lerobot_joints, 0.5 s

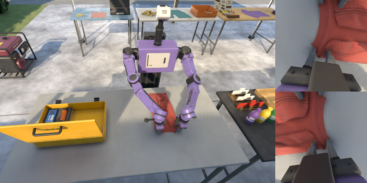R joints 76 -1 107 30 -71 -106 -28, 637 -53 16, -8 10 -99, 100 2 -8, 36. L joints 70 7 119 42 -78 -114 -22, 633 93 16, -8 -10 -99, -100 -2 9, 36. Torso joints 701. Base. Camera 1225 -284 999, -71 8 -70, 8 100 3
{"right_j1.pos": 76.0, "right_j2.pos": -1.0, "right_j3.pos": 107.0, "right_j4.pos": 29.8, "right_j5.pos": -70.8, "right_j6.pos": -106.4, "right_j7.pos": -28.2, "right_grip.pos": 38, "left_j1.pos": 69.6, "left_j2.pos": 7.0, "left_j3.pos": 119.4, "left_j4.pos": 42.0, "left_j5.pos": -78.2, "left_j6.pos": -113.6, "left_j7.pos": -21.5, "left_grip.pos": 38, "t1.pos": 700.7, "forward.pos": 0.0, "left.pos": 0.0, "turn_left.pos": 0.0}

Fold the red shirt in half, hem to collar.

{"right_j1.pos": 74.9, "right_j2.pos": 1.3, "right_j3.pos": 106.6, "right_j4.pos": 34.4, "right_j5.pos": -70.3, "right_j6.pos": -106.4, "right_j7.pos": -26.1, "right_grip.pos": 24, "left_j1.pos": 68.7, "left_j2.pos": 8.4, "left_j3.pos": 118.9, "left_j4.pos": 45.0, "left_j5.pos": -77.6, "left_j6.pos": -114.0, "left_j7.pos": -20.0, "left_grip.pos": 25, "t1.pos": 700.0, "forward.pos": 0.0, "left.pos": 0.0, "turn_left.pos": 0.0}
